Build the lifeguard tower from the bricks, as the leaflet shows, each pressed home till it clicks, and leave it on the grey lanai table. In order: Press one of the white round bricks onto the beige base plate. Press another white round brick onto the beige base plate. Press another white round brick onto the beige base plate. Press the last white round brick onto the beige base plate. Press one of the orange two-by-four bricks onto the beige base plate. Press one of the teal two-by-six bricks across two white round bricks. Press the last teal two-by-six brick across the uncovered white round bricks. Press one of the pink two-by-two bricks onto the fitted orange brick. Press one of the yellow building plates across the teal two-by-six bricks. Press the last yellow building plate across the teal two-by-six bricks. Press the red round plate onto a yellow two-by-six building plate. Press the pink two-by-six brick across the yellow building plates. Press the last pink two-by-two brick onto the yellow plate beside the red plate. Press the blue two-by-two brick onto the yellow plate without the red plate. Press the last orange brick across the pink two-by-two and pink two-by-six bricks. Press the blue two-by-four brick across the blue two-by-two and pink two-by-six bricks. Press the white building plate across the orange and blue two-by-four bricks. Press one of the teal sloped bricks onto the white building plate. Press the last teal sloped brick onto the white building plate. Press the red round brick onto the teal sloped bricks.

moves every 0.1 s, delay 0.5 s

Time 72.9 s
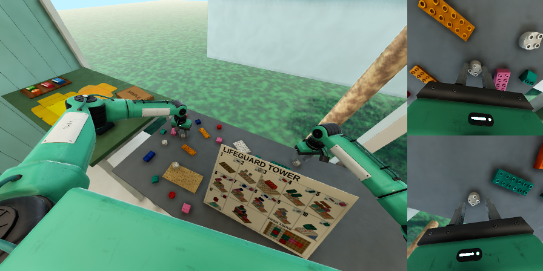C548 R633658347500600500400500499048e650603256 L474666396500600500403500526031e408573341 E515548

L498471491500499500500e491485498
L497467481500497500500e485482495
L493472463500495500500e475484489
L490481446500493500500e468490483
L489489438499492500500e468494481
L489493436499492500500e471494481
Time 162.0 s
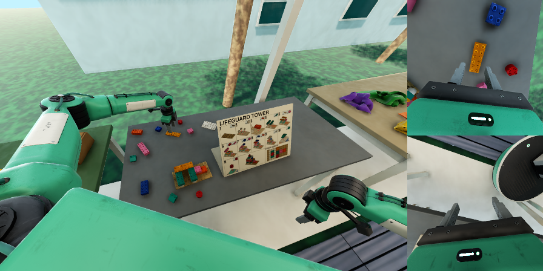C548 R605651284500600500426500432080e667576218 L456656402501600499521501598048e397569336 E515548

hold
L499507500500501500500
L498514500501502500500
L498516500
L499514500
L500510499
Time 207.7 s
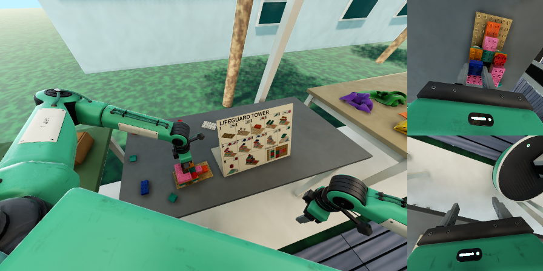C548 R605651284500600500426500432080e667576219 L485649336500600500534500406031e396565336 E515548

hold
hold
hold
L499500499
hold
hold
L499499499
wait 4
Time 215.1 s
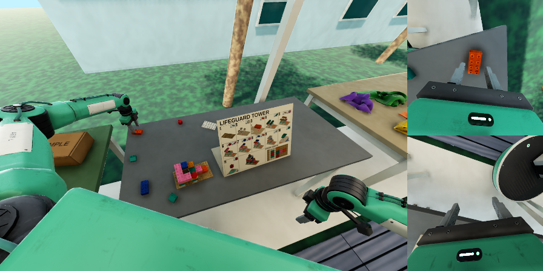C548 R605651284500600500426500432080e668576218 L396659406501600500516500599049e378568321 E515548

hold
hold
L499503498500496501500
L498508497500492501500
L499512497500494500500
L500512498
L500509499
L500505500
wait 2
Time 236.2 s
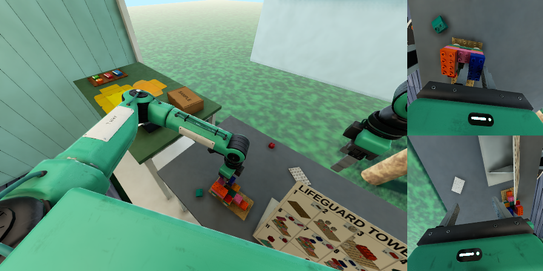C548 R610591306500600500427500432080e666564239 L534646317500600500564500576031e449572350 E515548

hold
hold
L498510499
L498500499
L498496498
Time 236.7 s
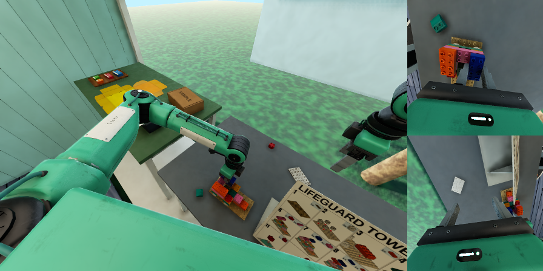C548 R610591307500600500427500432080e667564240 L535647318500600499565500576031e451573351 E515548

L499494498
L499493498
L499494499
hold
hold
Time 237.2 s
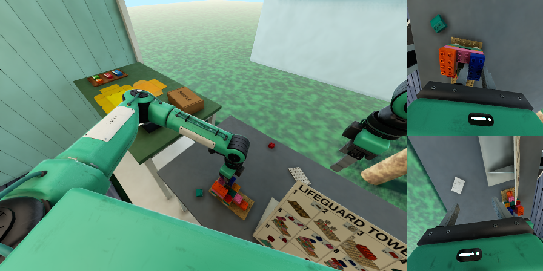C548 R610591306500600499427500432080e666564239 L535647317500600500564500576031e449572350 E515548

hold
hold
hold
hold
hold
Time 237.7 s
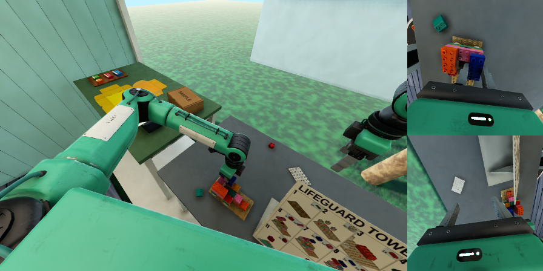C548 R610591306500600500427500432080e666564239 L535645317500600500565500576031e450571350 E515548

hold
L497501500
L495502501500499500500
hold
L499501500
L500502499
L501503498
L501504498
L501505498
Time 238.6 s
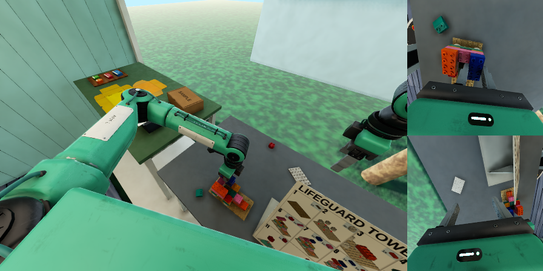C548 R610591306500600500427500432080e666564239 L534645317500600500564500577031e449571350 E515548

L500508499
L499512499
L499516499
L499517499
L499517499
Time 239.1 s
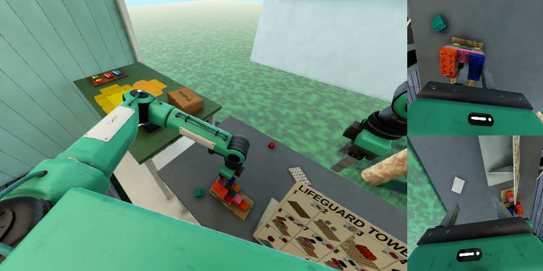C548 R610591306500600500427500432080e666564239 L534647317500600500564500577031e450573350 E515548

hold
hold
L499509499
L498502499499500500518
L499500499
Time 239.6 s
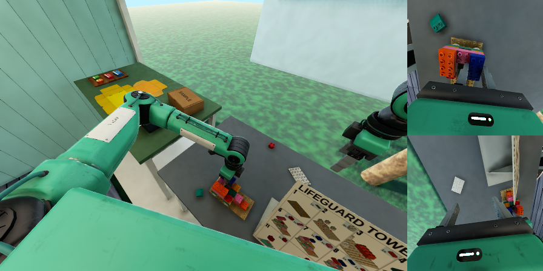C548 R610591307500600500427500432080e667564240 L535648318500600500564499577031e450574350 E515548

hold
hold
L498497499
L499491499
L497484499
L489480500501496500500e490487502
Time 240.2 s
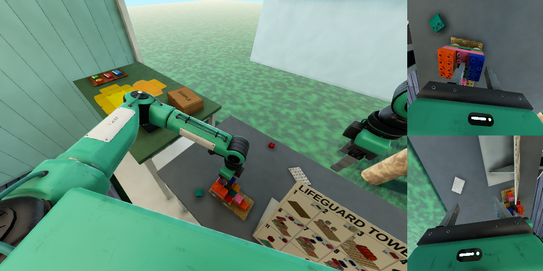C548 R610591306500600499427500432080e666564239 L535648317500600499564500577049e449574349 E515548

L478480500501492500500e479485502
L464488500500488500500
L453498501500485500500
L447505502500484500500
L447509501500484500500
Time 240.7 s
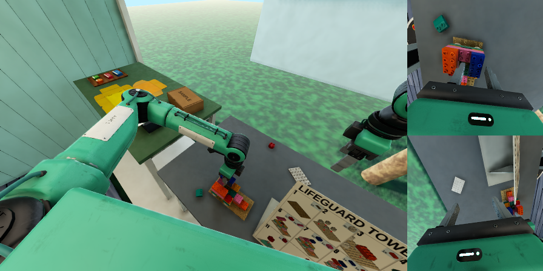C548 R610591306500600500427500432080e666564239 L534644317500600499563500577049e449572350 E515548

L448511500500484500500
L448512501500484500500
L448512502500484500500e445499477
L449513501500485501500e448500474
L456511501500486501500e455501474
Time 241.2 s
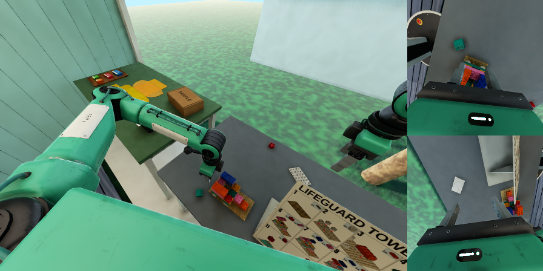C548 R610591306500600500427500432080e667564239 L514640317501600500544499590049e428568348 E515548

L464510500500488500500e464500476
L475507500500491500500
L484504500500494501500
L492502500
hold
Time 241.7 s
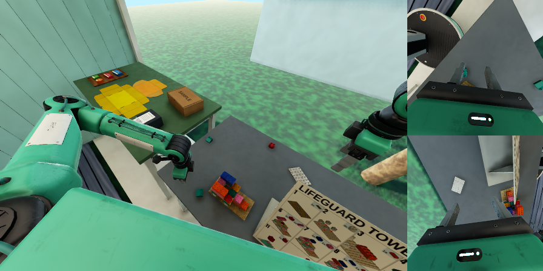C548 R610591306500600500427500432080e667564239 L484648318500600500513500599049e398570336 E515548

L500499499500500500500
hold
hold
hold
L500500499
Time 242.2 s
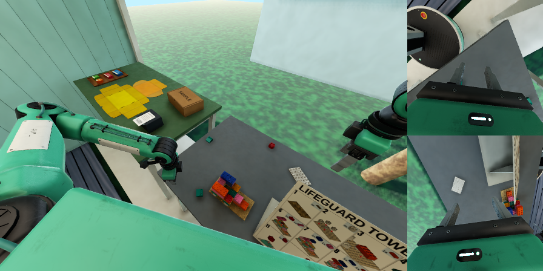C548 R610590306500600500427500432080e667564239 L474651319500600500500500600049e385570328 E515548

L501500499
hold
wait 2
Re500494500
Re502487496
Re502482496
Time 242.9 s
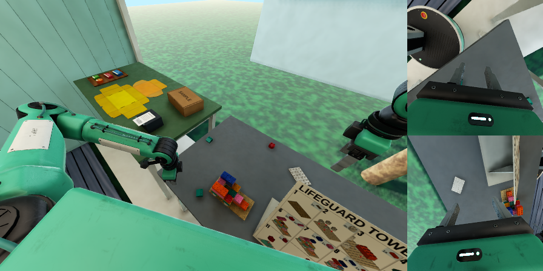C548 R610591306500600500427500432080e667564239 L474651318500600500500500600049e385570328 E515548

Re501482496 Le500501500
Re500482496
Re500481496
Re500482496
Re500483496
Re499482497
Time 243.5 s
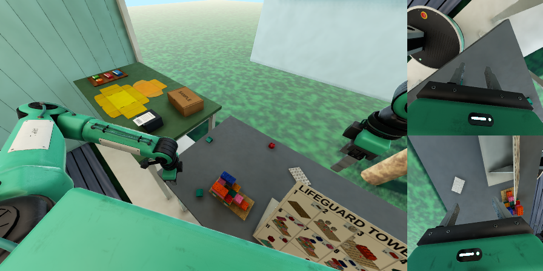C548 R610590306500600500427500432080e667559237 L474650318500600500500500600049e385570328 E515548

Re499483497
Re498483498
Re498481497
Re497481498
Re497482498
